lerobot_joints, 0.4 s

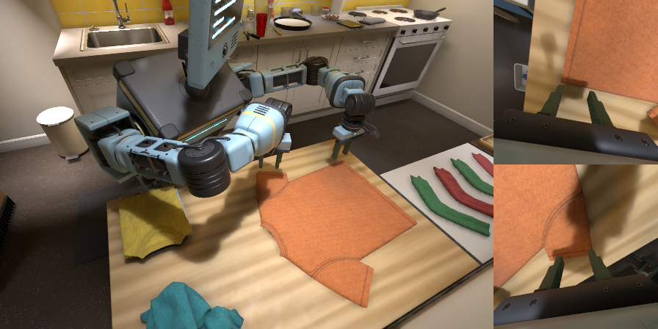R joints 140 -6 -90 97 -75 87 -30, 362 118 72, -1 -1 -100, -74 -68 1, 46. L joints 142 64 -101 103 98 -92 20, 509 371 58, 0 0 -100, -32 -95 1, 46. Torso joints 274. Base. Camera 707 -412 648, -47 56 -68, 74 67 4
{"right_j1.pos": 139.5, "right_j2.pos": -6.1, "right_j3.pos": -89.9, "right_j4.pos": 97.1, "right_j5.pos": -75.5, "right_j6.pos": 87.2, "right_j7.pos": -29.7, "right_grip.pos": 42, "left_j1.pos": 141.9, "left_j2.pos": 64.4, "left_j3.pos": -101.5, "left_j4.pos": 103.4, "left_j5.pos": 98.1, "left_j6.pos": -91.8, "left_j7.pos": 19.5, "left_grip.pos": 42, "t1.pos": 273.5, "forward.pos": 0.0, "left.pos": 0.0, "turn_left.pos": 0.0}

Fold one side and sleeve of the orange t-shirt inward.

{"right_j1.pos": 137.9, "right_j2.pos": -9.3, "right_j3.pos": -91.7, "right_j4.pos": 94.3, "right_j5.pos": -77.2, "right_j6.pos": 85.2, "right_j7.pos": -26.1, "right_grip.pos": 42, "left_j1.pos": 140.5, "left_j2.pos": 63.4, "left_j3.pos": -101.7, "left_j4.pos": 101.6, "left_j5.pos": 97.3, "left_j6.pos": -90.7, "left_j7.pos": 17.2, "left_grip.pos": 42, "t1.pos": 273.6, "forward.pos": -0.2, "left.pos": 0.0, "turn_left.pos": 0.0}
